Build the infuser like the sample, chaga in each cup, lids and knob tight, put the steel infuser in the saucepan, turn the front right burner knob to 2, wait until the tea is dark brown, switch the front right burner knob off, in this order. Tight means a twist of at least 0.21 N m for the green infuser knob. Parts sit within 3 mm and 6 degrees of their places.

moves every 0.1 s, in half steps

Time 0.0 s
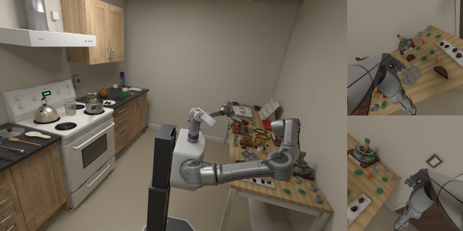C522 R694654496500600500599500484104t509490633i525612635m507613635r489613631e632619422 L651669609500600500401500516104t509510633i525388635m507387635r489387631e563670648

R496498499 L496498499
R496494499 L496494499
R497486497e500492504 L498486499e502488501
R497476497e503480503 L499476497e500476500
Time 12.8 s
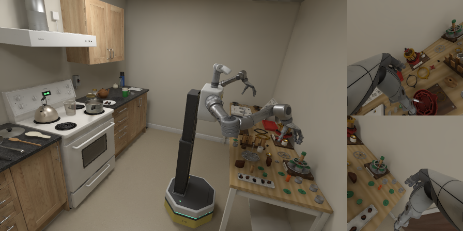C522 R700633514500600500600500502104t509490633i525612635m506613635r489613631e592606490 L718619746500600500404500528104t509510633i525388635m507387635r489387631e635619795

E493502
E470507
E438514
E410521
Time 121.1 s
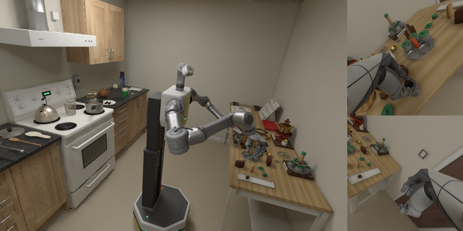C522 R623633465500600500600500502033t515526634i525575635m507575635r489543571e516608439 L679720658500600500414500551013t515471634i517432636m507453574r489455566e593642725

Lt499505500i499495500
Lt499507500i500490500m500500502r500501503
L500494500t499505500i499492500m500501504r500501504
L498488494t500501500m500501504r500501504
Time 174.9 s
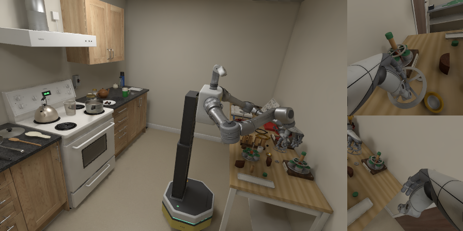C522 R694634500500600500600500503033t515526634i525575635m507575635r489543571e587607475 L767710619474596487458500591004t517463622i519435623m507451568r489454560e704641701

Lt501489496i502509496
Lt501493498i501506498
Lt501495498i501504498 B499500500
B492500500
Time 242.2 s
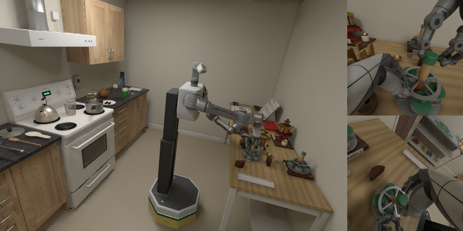C522 R702695612506596526480527406042t514522634i525579635m507580636r489544571e639622566 L702718626503576435400501496000t519456618i520444621m507451568r489453560e624683731

R500500500500492500500 Lt499498501
R502500499500470500500 Lt499498501
R502498501500446500500 Lt499498501
R505498503500420500500 Lt499498501
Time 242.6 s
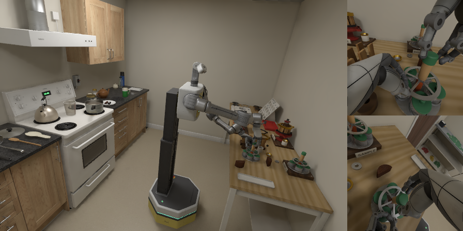C522 R702695612500596527501527404041t514522634i525579635m507580636r489544571e639621564 L702718626503576435400501496000t519456618i520444621m507451568r489453560e624683731

R505500503500400500500e496480462 Lt499498501
R503500503502394499500 Lt499498501
R503498503502392499500e491480453 Lt499498501
R503498503502392499500 Lt499498501
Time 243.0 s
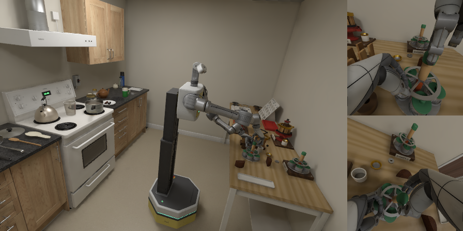C522 R702695613481596519568527432041t514522634i525579635m507580636r489544571e637617555 L702718626503576435400501496000t519456618i520444621m507451568r489453560e624683731

R501500504502394499500 Lt499498501
R501500504502394499500e491486467 Lt499498501
R501500504502394499500 Lt499498501
R499498504502394499500 Lt499498501
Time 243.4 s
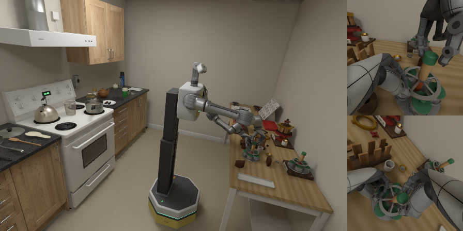C522 R702695613473596496595527512041t514522634i525579635m507580636r489544571e635613548 L702718626503576435400501496000t519456618i520444621m507451568r489453560e624683731

R497500505502394499500e497488490 Lt499498501
R499498504502394499500 Lt499498501
R499498502502394499500 Lt499498501
R497498503502394501500 Lt499498501
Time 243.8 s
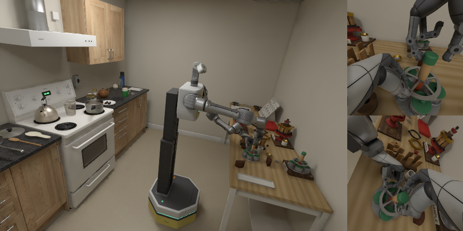C522 R702695613484596478557527577041t514522634i525579635m507580636r489544571e635611547 L702718626503576435400501496000t519456618i520444621m507451568r489453560e624683731

R495500504502394501500 Lt499498501
R495500504502394499500 Lt499498501
R494500502500394500500 Lt499498501
R494500500499392502500e514518565 Lt499498501
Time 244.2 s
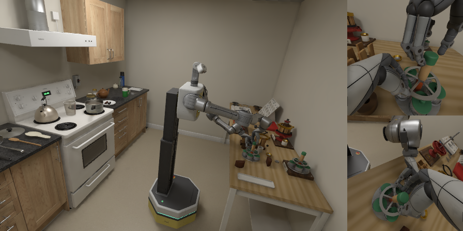C522 R702695613505596474484527595041t514522634i525579635m507580636r489544571e637617554 L702718626503576435400501496000t519456618i520444621m507451568r489453560e624683731

R492500500499392502500 Lt499498501
R494500500501394502500 Lt499498501
R493500498499410502500e510504564 Lt499498501
R495500497498450501500 Lt499498501
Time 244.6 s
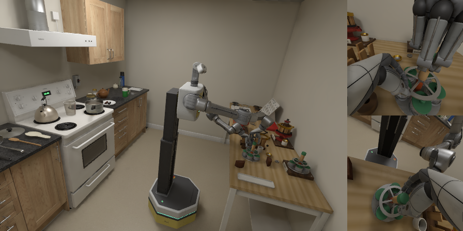C522 R702695613520597483429526565041t514522634i525579635m507580636r489544571e640619567 L702718626503576435400501496000t519456618i520444621m507451568r489453560e624683731

R498498499498486501500 Lt499498501
Lt499498501
Lt499498501
Rt500503500i500497500m499497500 Lt499498501
Rt501505500i500495500m499494500 Lt499498501
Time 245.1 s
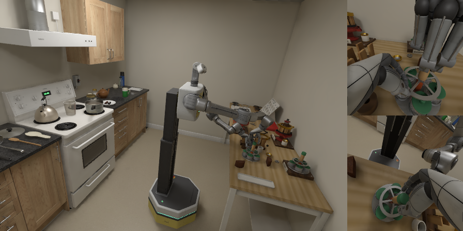C522 R702695613521596484425527560040t514523634i525579635m507579636r489544571e640618568 L702718626503576435400501496000t519456618i520444621m507451568r489453560e624683731

Ri500495500m500494500 Lt499498501
Rt501504500i500495500m500494500 Lt499498501
Rt501504500i500495500m500494500 Lt499498501
Rt500499500i500495500m500499500 Lt499498501
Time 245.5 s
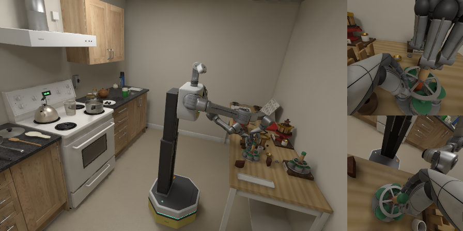C522 R702695613521596483425527560029t515527634i525572636m507572636r489544571e640618568 L702718626503576435400501496000t519456618i520444621m507451568r489453560e624683731

Ri500495500m500500499 Lt499498501
Rt501513497i500494498m500492497r500500499 Lt499498501
Rt503528491i498488495m499485494r500500497 Lt499498501
Rt503528491i498487495 Lt499498501
Rt503531489i498485495m499484493r500500497 Lt499498501
